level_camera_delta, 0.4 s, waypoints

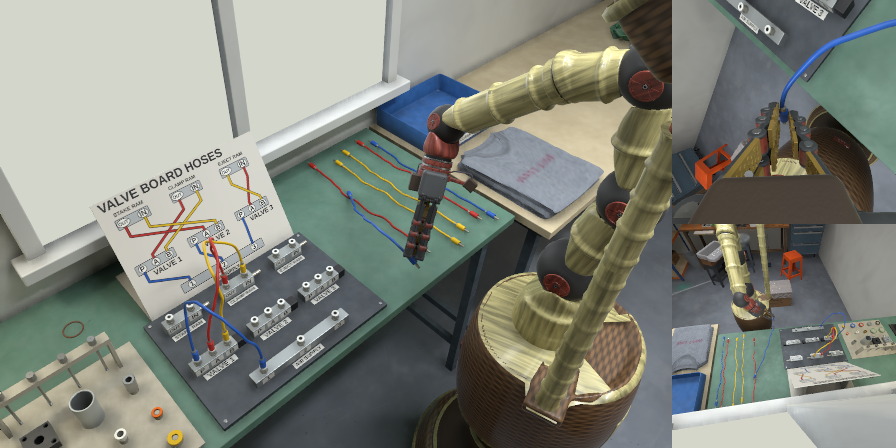R 168 881 842, -22 84 -49, 10 52 85, 12. Base. Camera 1049, 0 69 72, 100 1 0

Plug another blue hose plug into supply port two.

R393489406517480549488 B500500500
